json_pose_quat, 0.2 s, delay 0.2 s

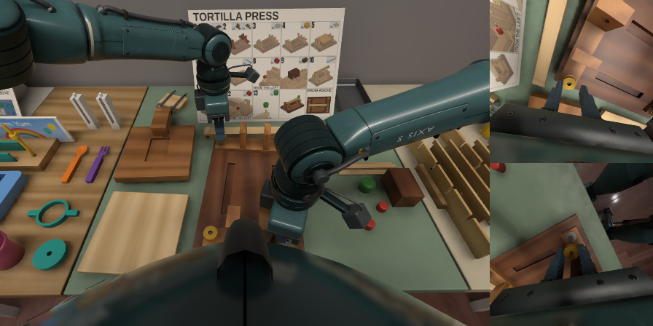R 288 -69 96, 0 0 -100, -95 32 0, 27. L 545 62 90, -2 -1 -100, -99 -15 2, 32. Base. Head 0 51. Camera 106 0 504, 63 0 -78, 0 -100 0
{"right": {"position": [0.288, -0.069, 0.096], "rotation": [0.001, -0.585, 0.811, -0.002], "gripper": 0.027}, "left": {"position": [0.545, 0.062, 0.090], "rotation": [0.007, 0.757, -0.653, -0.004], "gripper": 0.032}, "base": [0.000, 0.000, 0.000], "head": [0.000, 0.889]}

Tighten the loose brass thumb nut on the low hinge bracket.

{"right": {"position": [0.286, -0.074, 0.090], "rotation": [0.002, -0.583, 0.812, -0.002], "gripper": 0.000}, "left": {"position": [0.547, 0.063, 0.089], "rotation": [0.001, 0.814, -0.581, -0.003]}}
